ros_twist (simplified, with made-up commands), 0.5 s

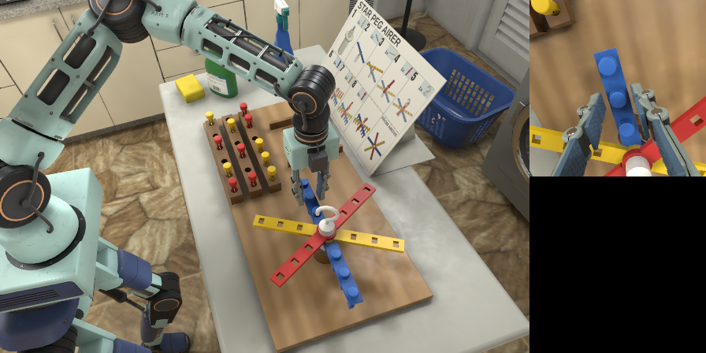R 563 36 120, 0 0 -100, 100 9 0, 36. Base. Camera 419 -509 843, 6 65 -76, 98 -18 -8

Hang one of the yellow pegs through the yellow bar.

twist: {linear: {x: -0.013, y: 0.026, z: 0.057}, angular: {x: 0.00, y: 0.00, z: 0.00}}
gripper: {position: 0.036}
cmd_vel: {linear: {x: 0.000, y: 0.000}, angular: {z: 0.000}}
